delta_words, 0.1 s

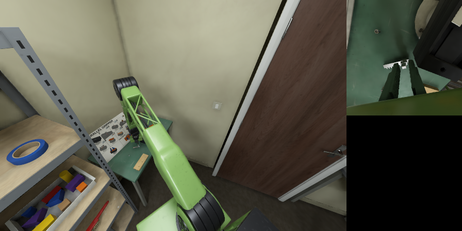R -359 975 754, 0 100 0, 96 0 28, 22. Base. Camera 1002, 0 61 79, 100 0 0

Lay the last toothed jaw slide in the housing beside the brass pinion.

R down 8 B500500500
